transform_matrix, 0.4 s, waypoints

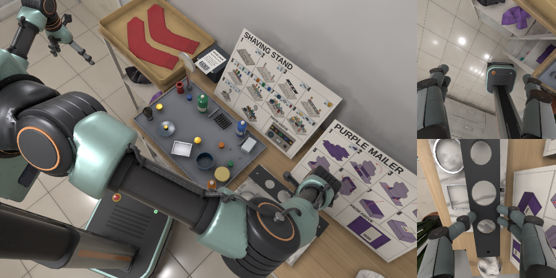R 239 -682 131, 2 0 -100, 89 -45 2, 37, tips 0 -27 145, 12 26 147, -12 27 146. L 491 230 189, 0 0 -100, 0 -100 0, 126, tips 0 75 145, 12 -74 147, -12 -74 147. Base. Camera -28 -490 1032, 39 14 -91, 33 -94 0
right matrix: 0.451 0.892 0.021 0.239 0.892 -0.451 -0.005 -0.682 0.005 0.021 -1.000 0.131; gripper: 0.037; thumb: 0.000 -0.027 0.145; index: 0.012 0.026 0.147; middle: -0.012 0.027 0.146
left matrix: 1.000 0.000 -0.002 0.491 0.000 -1.000 0.000 0.230 -0.002 0.000 -1.000 0.189; gripper: 0.126; thumb: 0.000 0.075 0.145; index: 0.012 -0.074 0.147; middle: -0.012 -0.074 0.147
base: 0.000 0.000 0.000

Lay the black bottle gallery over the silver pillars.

right matrix: 0.463 0.886 0.018 0.237 0.886 -0.463 -0.008 -0.684 0.001 0.019 -1.000 0.128; gripper: 0.022; thumb: 0.000 0.000 0.134; index: 0.012 0.003 0.139; middle: -0.012 0.008 0.140
